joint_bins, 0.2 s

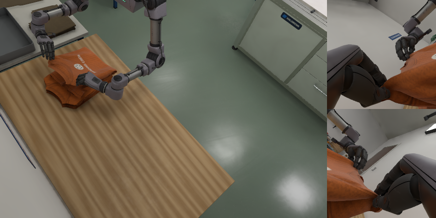R joints 2 18 100 103 -67 -93, 473 -122 187, 43 69 -59, 2 64 76, 0, tips 15 37 125, 21 52 126, 5 51 127, -11 47 121, -28 48 110. L joints 2 17 101 102 -67 -92, 473 118 188, 43 -68 -59, -2 65 -76, 0, tips 15 -37 125, 21 -51 126, 5 -51 126, -11 -47 121, -28 -48 110. Torso joints 559. Base. Camera 977 895 1362, -50 -24 -84, -63 76 16

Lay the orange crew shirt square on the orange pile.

135 124 118 119 125 136 1 128 128 128 128 128 128 128 128 128 128 128 128 128 128 128 135 124 118 120 125 136 1 128 128 128 128 128 128 128 128 128 128 128 128 128 128 128 128 128 128 128
